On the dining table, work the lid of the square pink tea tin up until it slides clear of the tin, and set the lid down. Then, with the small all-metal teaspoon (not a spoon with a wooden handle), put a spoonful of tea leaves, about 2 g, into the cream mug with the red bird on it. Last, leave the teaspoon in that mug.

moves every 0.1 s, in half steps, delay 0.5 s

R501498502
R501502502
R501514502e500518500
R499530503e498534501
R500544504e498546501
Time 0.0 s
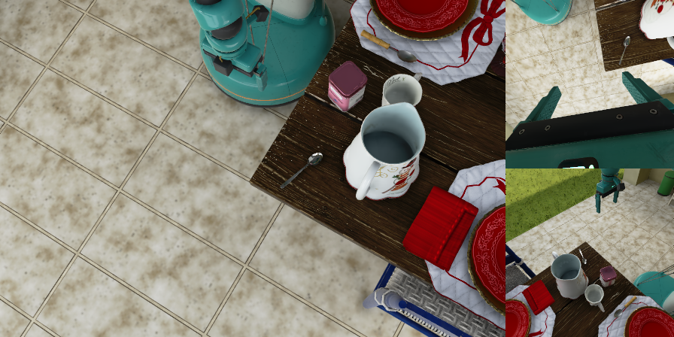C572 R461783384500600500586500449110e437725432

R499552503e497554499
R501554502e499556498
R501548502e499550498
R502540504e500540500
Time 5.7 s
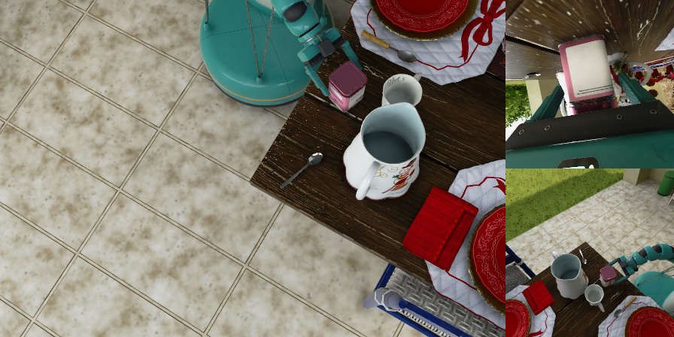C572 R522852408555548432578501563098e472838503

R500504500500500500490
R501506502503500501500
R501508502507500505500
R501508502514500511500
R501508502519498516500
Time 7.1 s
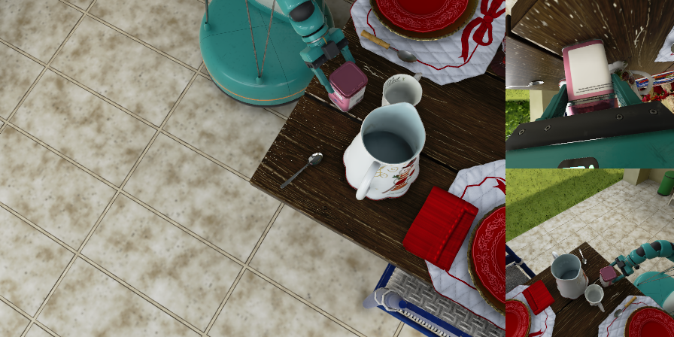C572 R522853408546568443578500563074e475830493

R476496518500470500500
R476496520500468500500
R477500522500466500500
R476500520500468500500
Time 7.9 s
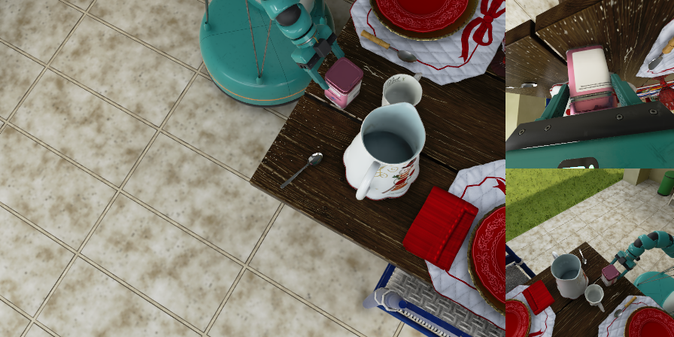C572 R516852413555573459560500580074e471827489

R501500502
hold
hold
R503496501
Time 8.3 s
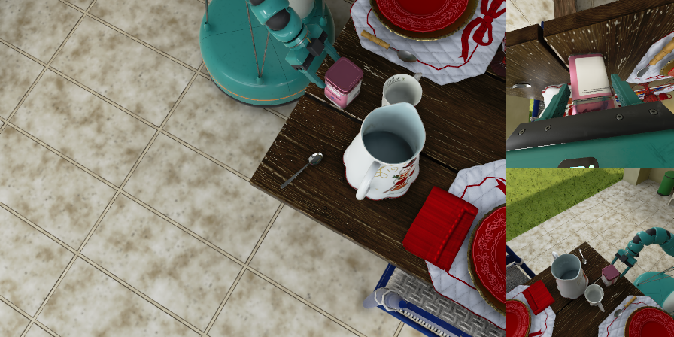C572 R514853415559573465550501586074e467828487

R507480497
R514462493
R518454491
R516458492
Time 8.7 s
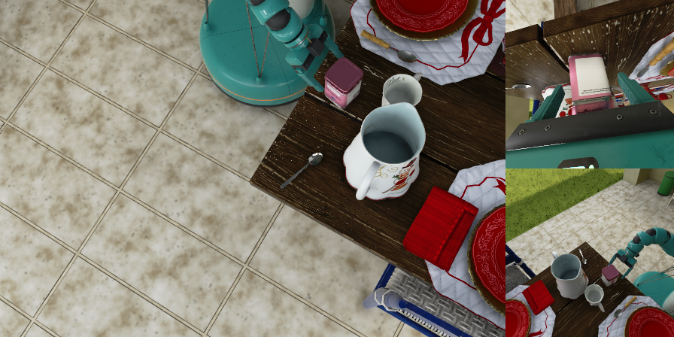C572 R514853415559573465550501586096e467828487

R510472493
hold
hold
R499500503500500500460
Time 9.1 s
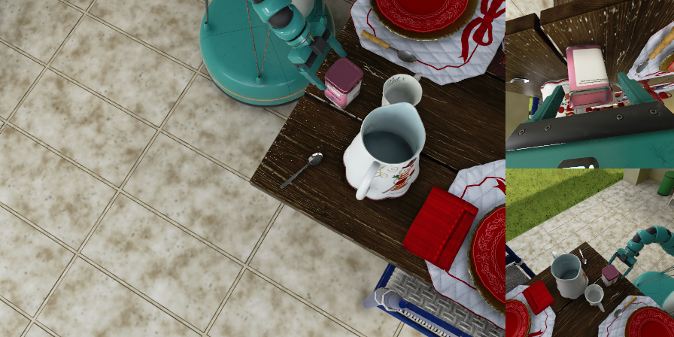C572 R516848414559573466550500587096e468825485

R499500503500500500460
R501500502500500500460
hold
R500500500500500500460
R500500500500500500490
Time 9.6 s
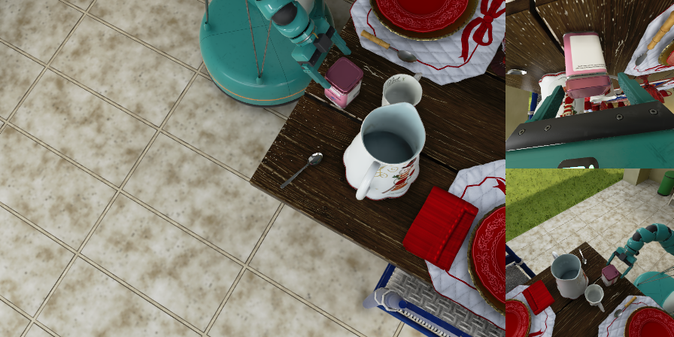C572 R518843413559573465550501586096e469821483

R500498500500500500490
R501490502500500500490
R501482502
R501476502
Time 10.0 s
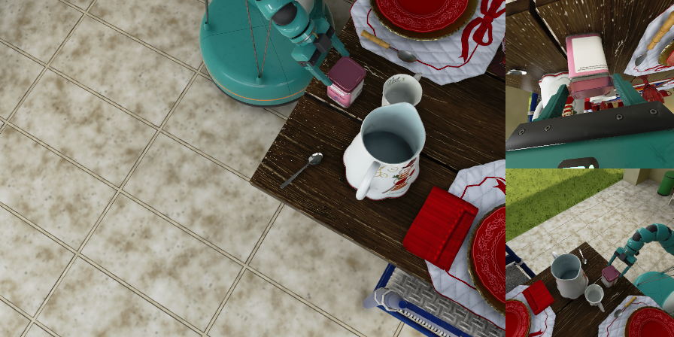C572 R518843413559573466550500587080e469821483

R498470501
R500462500
R501460502
R501474502
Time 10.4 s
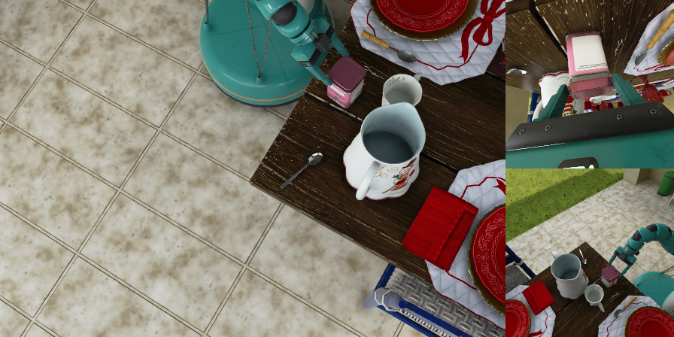C572 R518841413559573466550500587080e469820482

R501490502
hold
hold
R470504466500504500500
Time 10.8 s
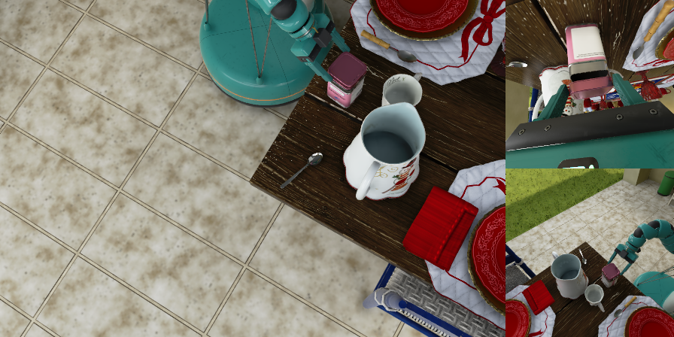C572 R518835413559573466550500586080e469817481

R440510431500506500500
R427516417499508498500
R431520422499508498500
R444532434500506500500
R456550450500504500500
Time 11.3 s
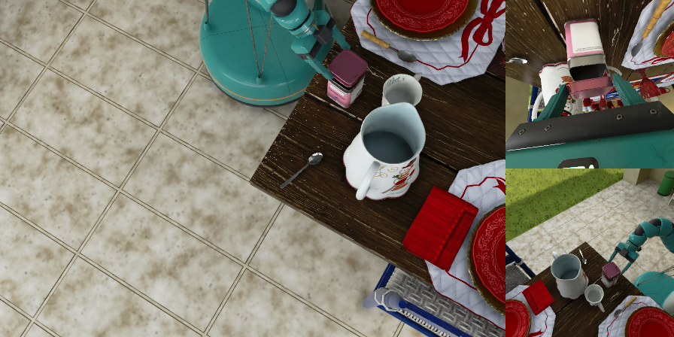C572 R517833412559573466550500586080e468815478

R471572467499504498500
R483590484
R494604496
R498602501
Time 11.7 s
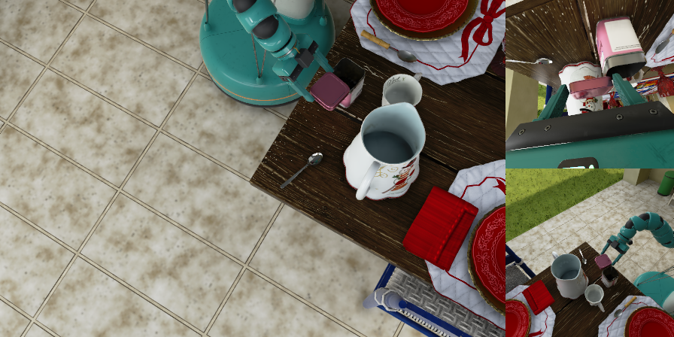C572 R503837395557573462555500583080e455817465

R500568500
R499536503
R500518504
R502514504500500500519
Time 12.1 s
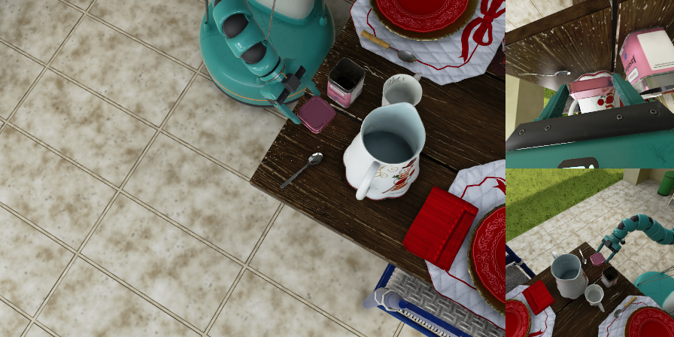C572 R498854389556573461557500582080e450828464

R501508502
hold
hold
hold
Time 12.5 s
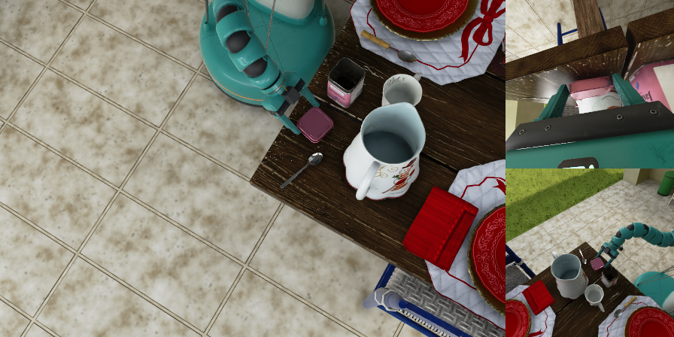C572 R498866389557573461557500582080e449834466

hold
hold
hold
R502474499
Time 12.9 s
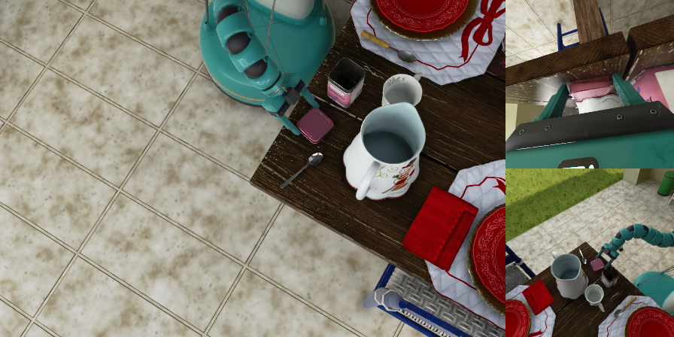C572 R498868389557572461557500582080e449835466

R502448499502502499493
R509440491509516491500
R515452480520532482479
R518462469531548472500
R522468463537558462487
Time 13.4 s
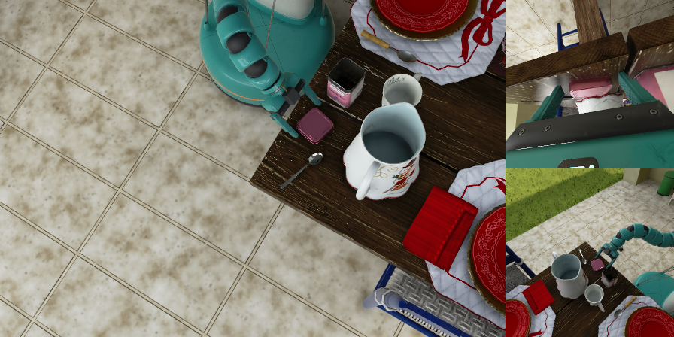C572 R498866389556573461557500582099e449834466

R519476460541564456500
R512488461545564454486
R508492461545562454500
R505498460544562452486
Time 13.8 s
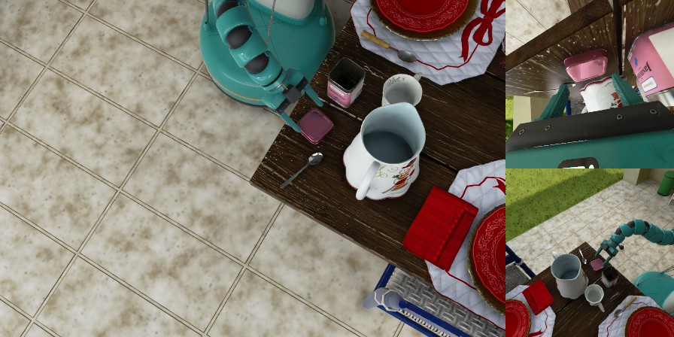C572 R501856385557571459572482567078e449827462

R502502462546562452500
R496506460546560452494
R489506459546560452500
R488508461545560450500
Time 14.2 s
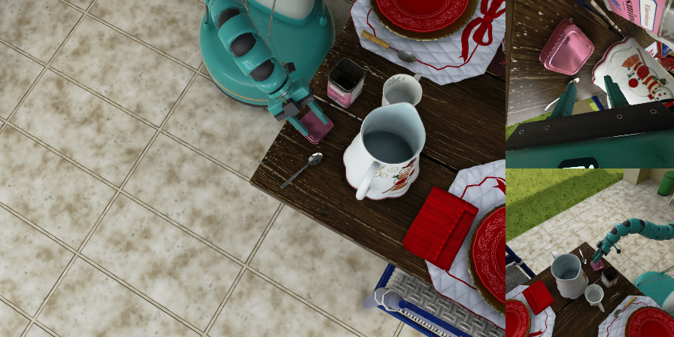C572 R504853376558567454580443518051e445823455

R483510459545560450500
R480508459545558450500
R473510458545558450500
R471512458546558447500
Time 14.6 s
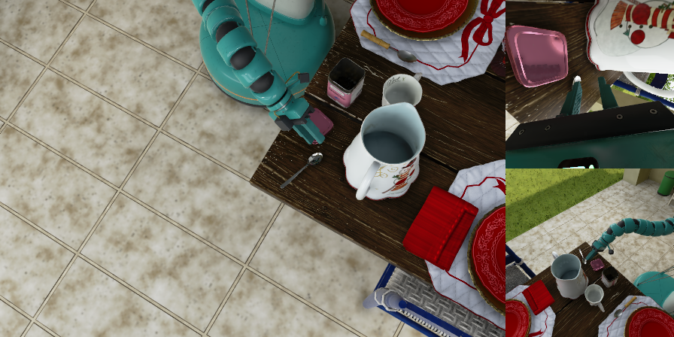C572 R503854368559563450557423470030e442823450

R466510457543558446500
R462510458543558446500
R459510456543558446500
R457508456541556447500
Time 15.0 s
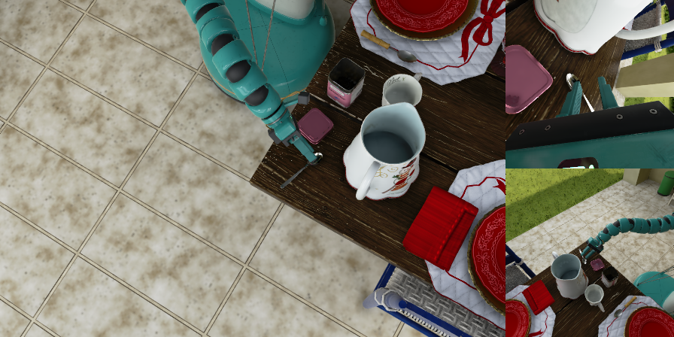C572 R499857358559559445500432427030e437823443

R459504462532548456500
R468506475524536466500
R482500486513520481500
hold
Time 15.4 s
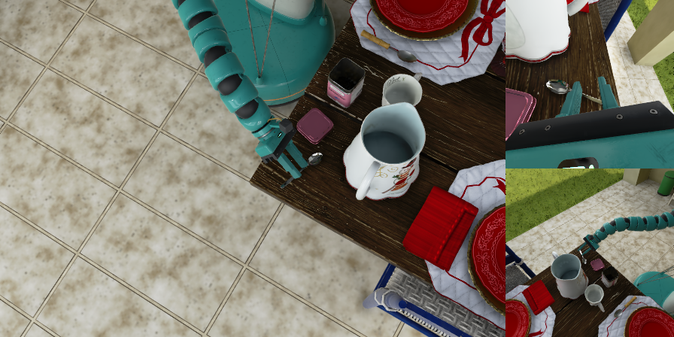C572 R493859350557556440452463420030e433824440

hold
hold
hold
hold
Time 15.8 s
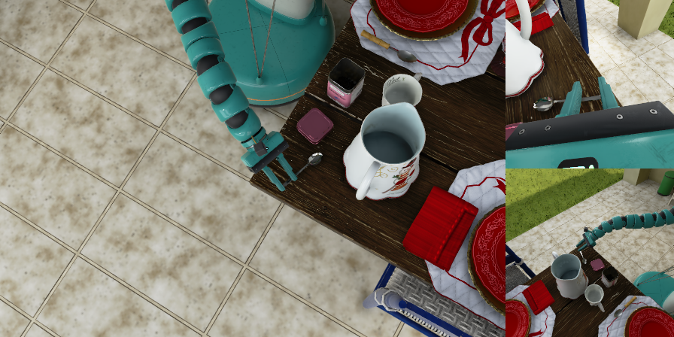C572 R485861342554553435423500436030e429822436

R499496503
R500496504
hold
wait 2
R511518495
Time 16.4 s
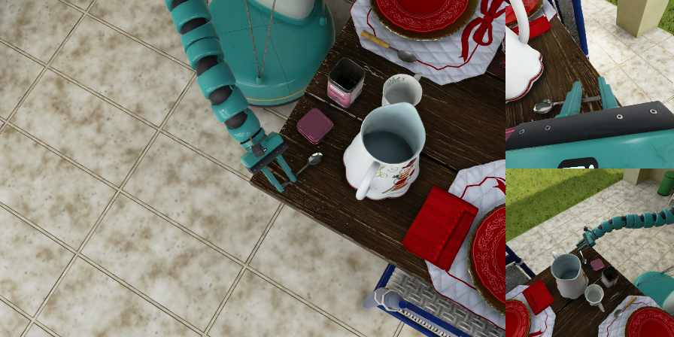C572 R485860342554553434423500437030e429822436

R519536489
R510534493
R501524502
R492510511500498500500
R488502521500496500500
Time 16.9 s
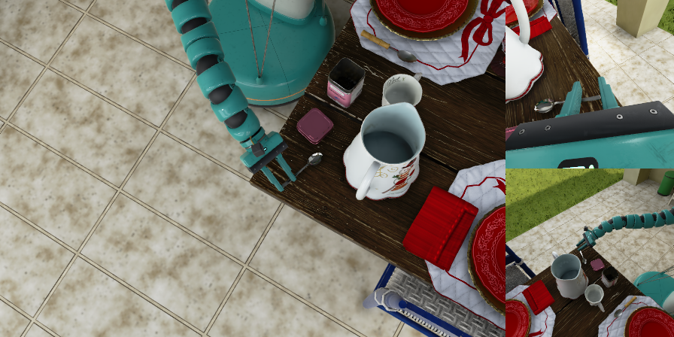C572 R485860342554553434423500437030e429823436

R483500526500494500500
R484500527500492500500
R489502528500490500500
R490502529500488500500
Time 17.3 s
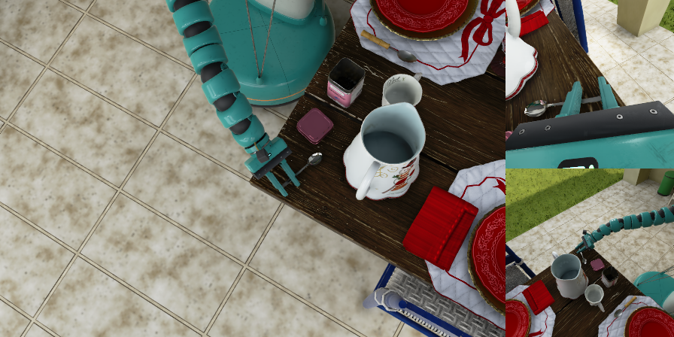C572 R487867340554553434423500437030e431821433

R495502531500488500500
R497502530500490500500
R499504531501488502500
R501504530501488502500
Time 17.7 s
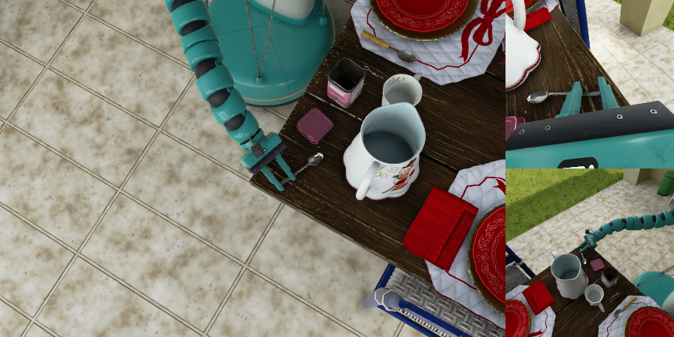C572 R484867345557553437425500433030e428828438

R507504532500488500500
R510504535500488500500
R513502532500488500500
R514500529501490502500
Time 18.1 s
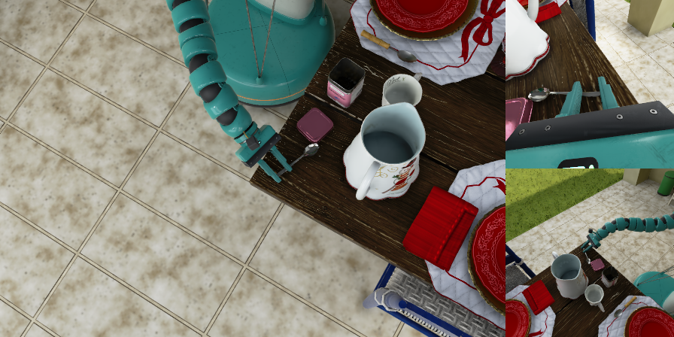C572 R482866351561552441430500428030e426833442

R509486518501494502500
R503472507499496498500
R503472516495488489500
R503484534490480483500
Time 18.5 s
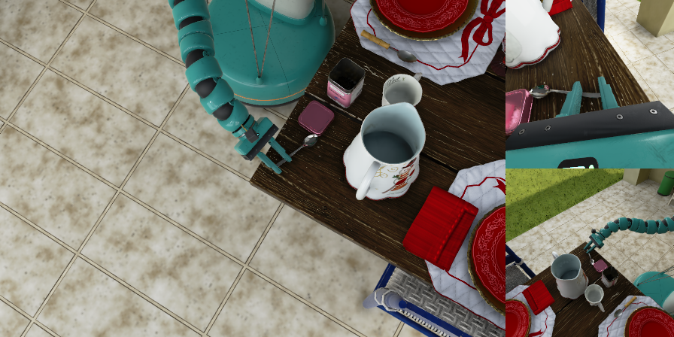C572 R483866358566552446437500422030e425838446

R503490543487476477500
R506488539486478476500
R505490524490486485500
R503496510
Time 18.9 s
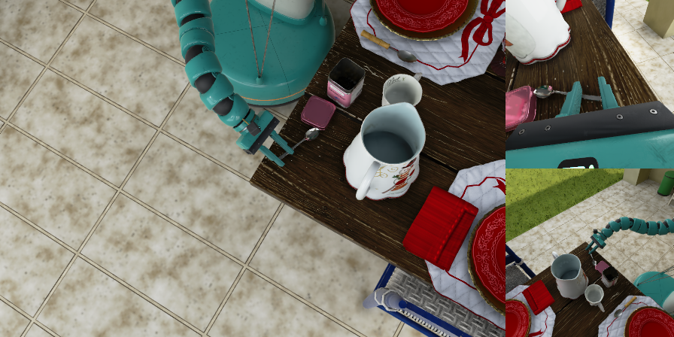C572 R484863361569551449441500419030e425838448

R502498504499498498500
hold
hold
R507504501506496513510
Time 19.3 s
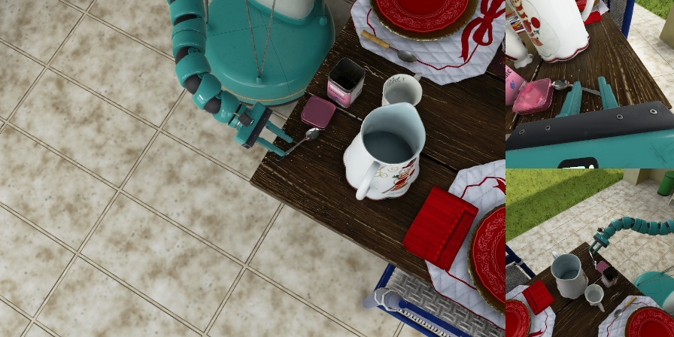C572 R485861368582537456453501412030e420843451

R512510501510494526520
R515510499514494533500
R513510500516494532530
R513510500516494532500
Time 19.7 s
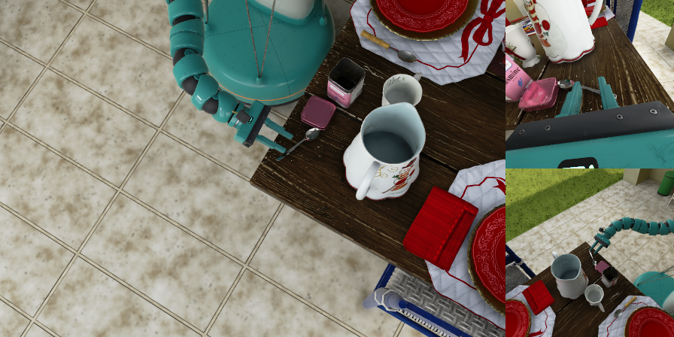C572 R485860370584534458455500411030e419843451

R511510499513494532500
R508512503510496520500
R503510501
R499516503501500502500
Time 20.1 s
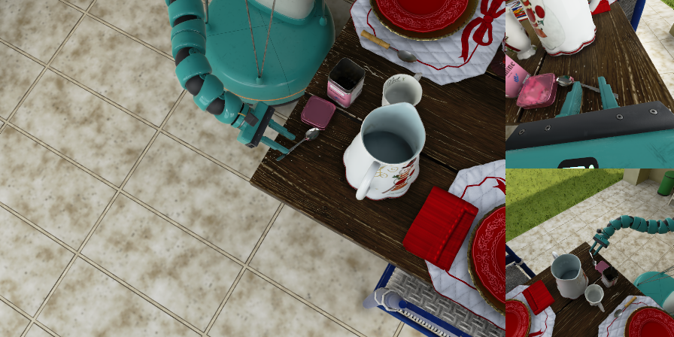C572 R487862369579549463458500409030e421837447

R499514503500500500486
R501508502500504500500
R501502502500508500476
R501500502498516501500
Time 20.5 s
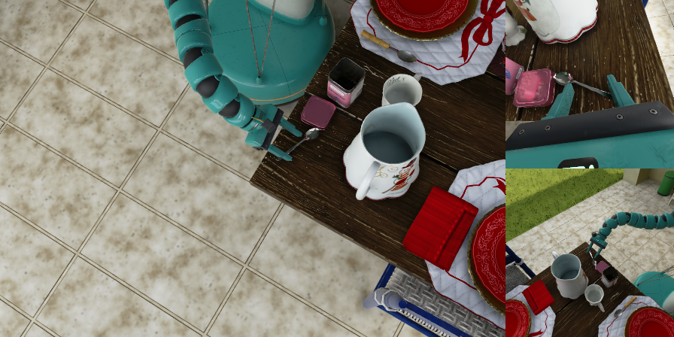C572 R489864369569566471462500408060e425826439

R500498500498520501468
R503498501500522500500
R503502501500524500494
R502500499500526500500
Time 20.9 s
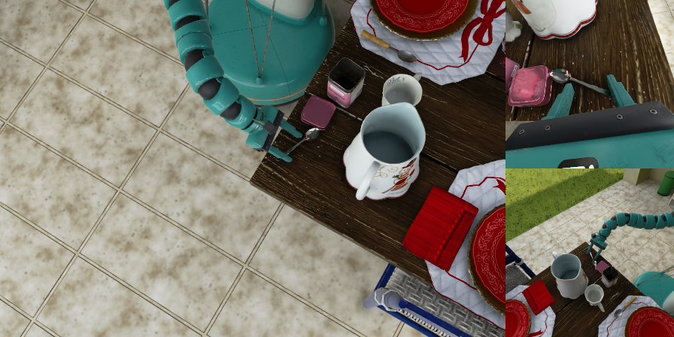C572 R489867369568567470460500408060e426828441

R500500500500528500495
R500500500500528500500
R503500501500524500496
R502500499501514502500
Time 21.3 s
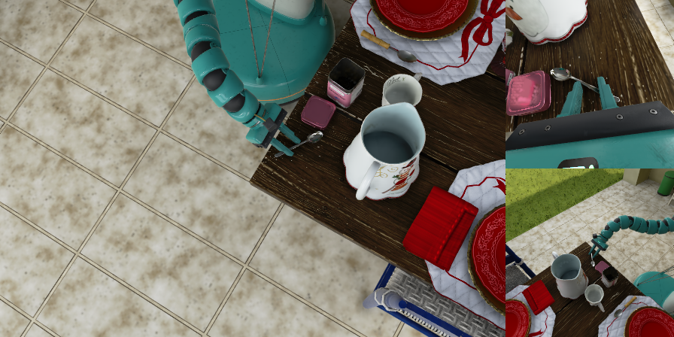C572 R489867369564567462449500414029e430832446

hold
hold
hold
hold
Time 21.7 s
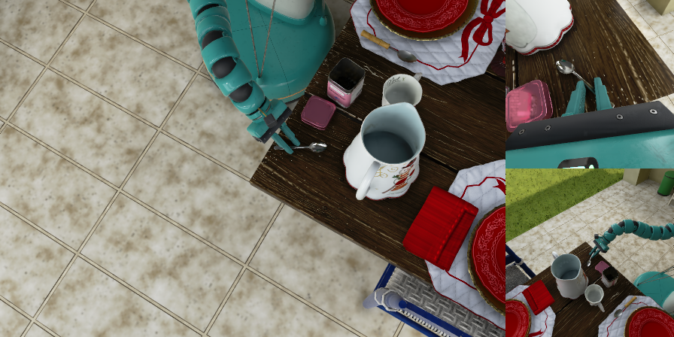C572 R489867369556567450433500426018e437837453

hold
hold
hold
hold
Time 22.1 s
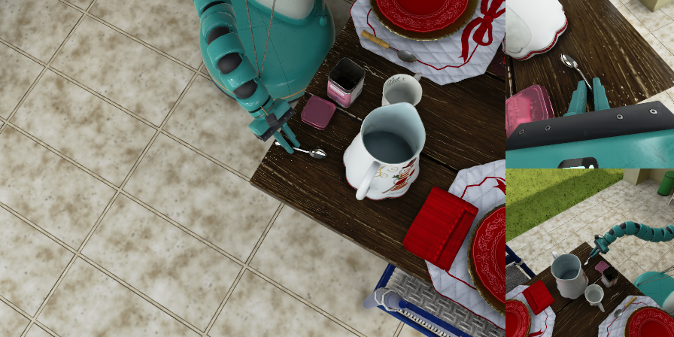C572 R489868369552567447429500430014e440837454

hold
hold
hold
hold
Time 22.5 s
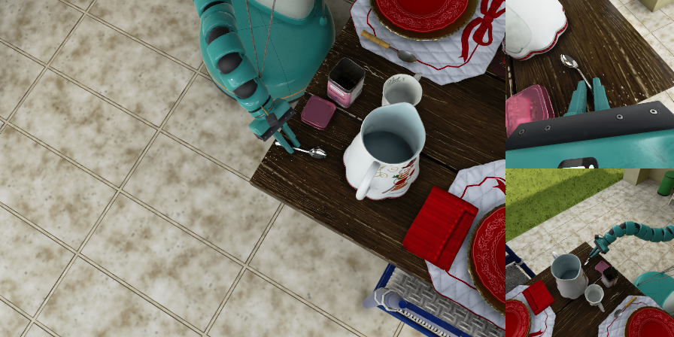C572 R489867369552567447429500430014e440837454

hold
hold
hold
hold
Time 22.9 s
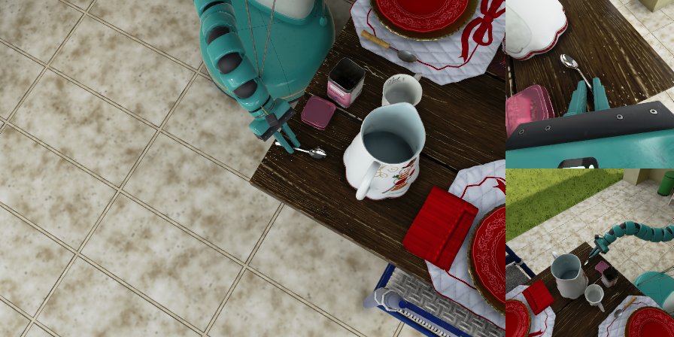C572 R489867369552567447429500430014e440837454

hold
hold
hold
hold
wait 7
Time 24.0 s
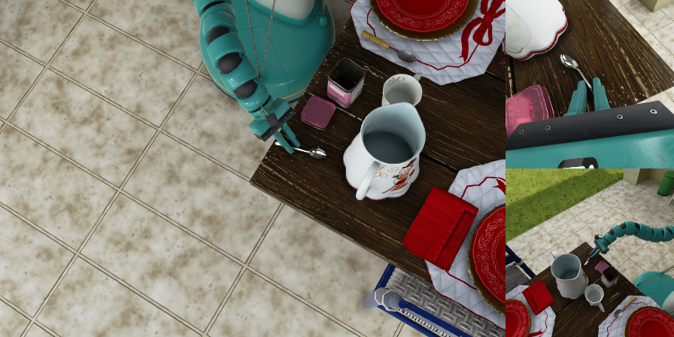C572 R489867369552567447429500430014e440837454

hold
hold
hold
hold
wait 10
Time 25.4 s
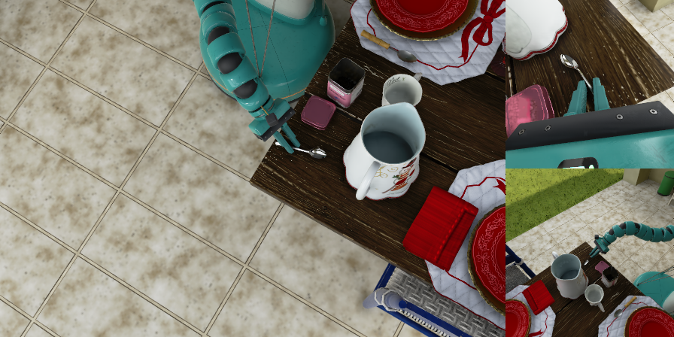C572 R489867369552567447429500430014e440837454

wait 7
R501500502500500500515
hold
hold
hold
hold
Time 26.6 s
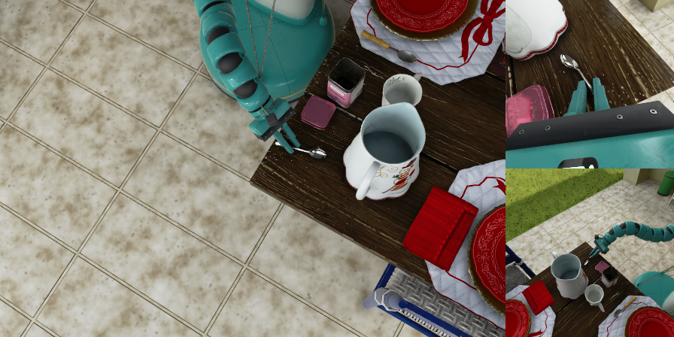C572 R489867369552567447429500430014e440837454

hold
R500496500
R501488502500490500500
R499480503496480497500
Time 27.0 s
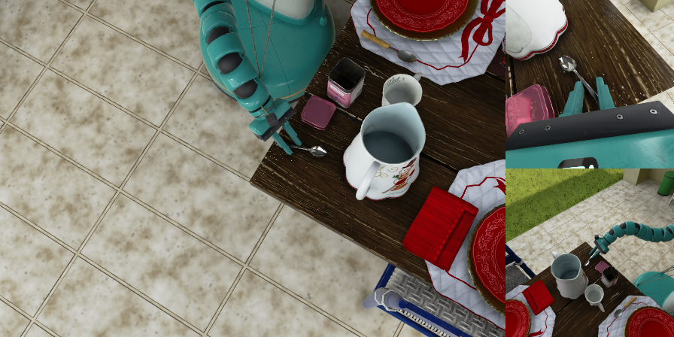C572 R489868369552567447429500430029e440837454

R494480505492476488500
R490484507487474477500
R488488508482472471500
R486490509481470469500
R485490510481470469500
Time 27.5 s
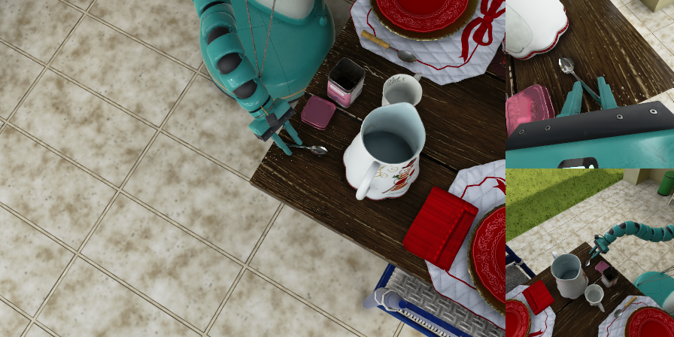C572 R489866369555567450432500426029e437836453

R484488508483474470500
R490494507490484480500
hold
hold
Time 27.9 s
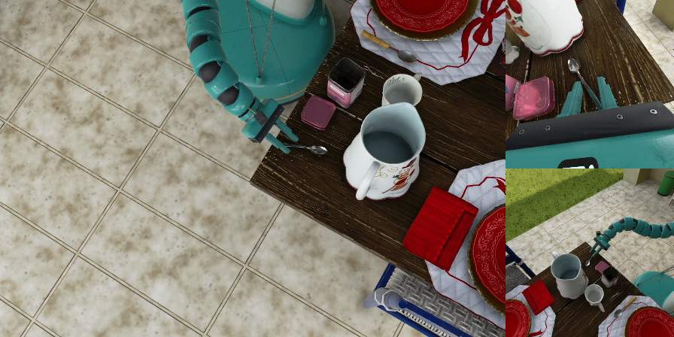C572 R487863370571554455446501416029e429839452

hold
hold
R504504503492490502497
R506512504485482505494
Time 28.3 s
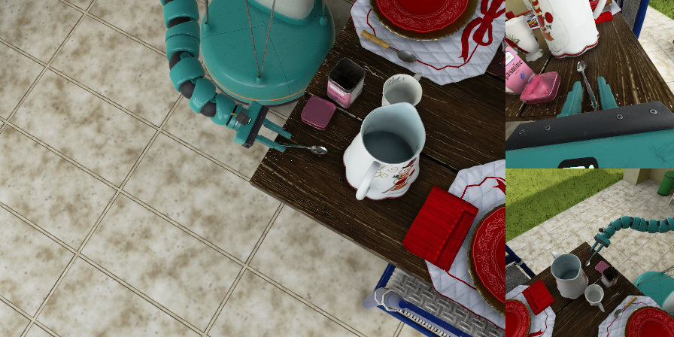C572 R484862371586535464461500408029e416842449

R506516504483478506500
R506516504485480505500
R504512503491488504500
R502510504
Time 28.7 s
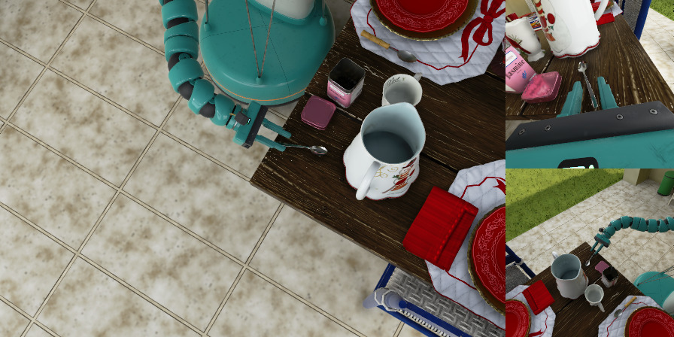C572 R485862371588534466464498407029e415841447

R499506503
hold
R500500500498500501478
hold
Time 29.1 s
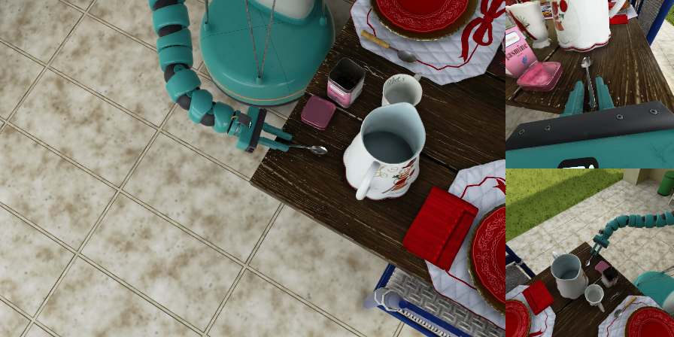C572 R486866372591533474477487404023e411837441

hold
hold
R501498502502502499500
R500498500510506497500
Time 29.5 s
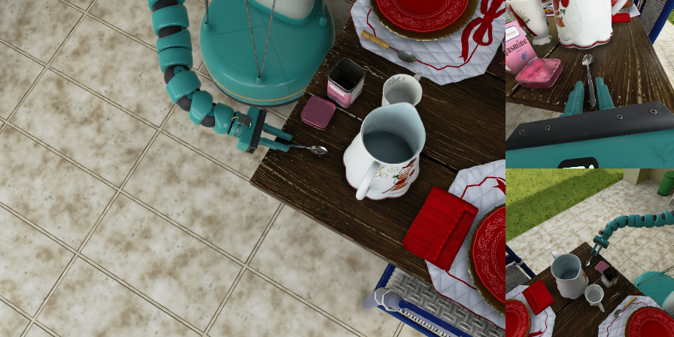C572 R486867372590534474477486404008e411837441

R500498500517512494500
R500500500521516492500e504510513
R503498501523516491500
R502500499523514491500e505508511
R500500500521514492510
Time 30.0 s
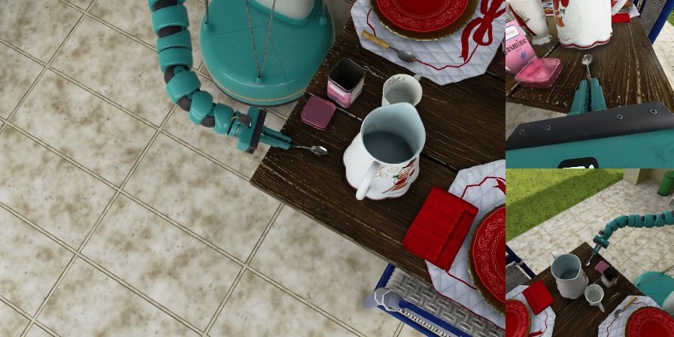C572 R486867372590534473477487404007e411837442

R501498502513510496509
hold
hold
hold
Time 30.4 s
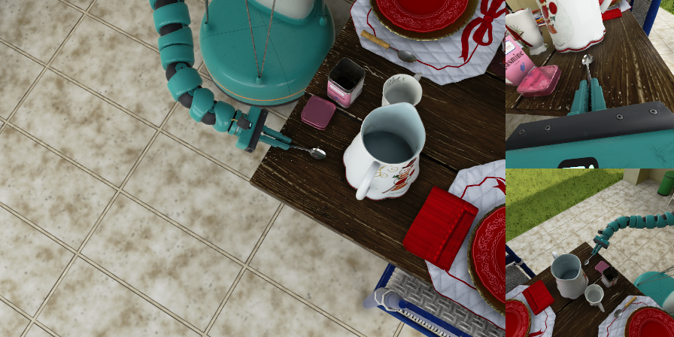C572 R486866371589534469467502406007e412838444

hold
R503498501498500501500
R503500501493500503500
R501502502487498506500
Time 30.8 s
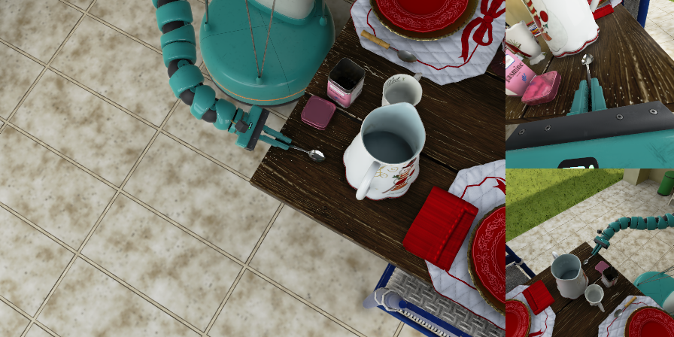C572 R485867371588534467460513409017e413840446

R502504504484498508500
R503506505486500507500
R502502504490502503500
R503502501496500502484
hold
